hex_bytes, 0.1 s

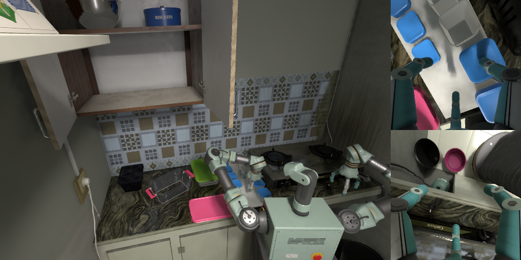R 837 851 927, 0 100 0, -100 0 4, 118, tips 0 -67 147, 58 34 146, -58 34 146. L 338 930 1082, -3 94 35, 98 -5 21, 99, tips 0 58 146, 50 -29 147, -50 -29 147. Base. Camera 1864, -2 43 90, 100 4 0

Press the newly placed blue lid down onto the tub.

8008008008008008002C28008008008008008008008008008168057CC8008008004C9800800800800800800800800800800800800
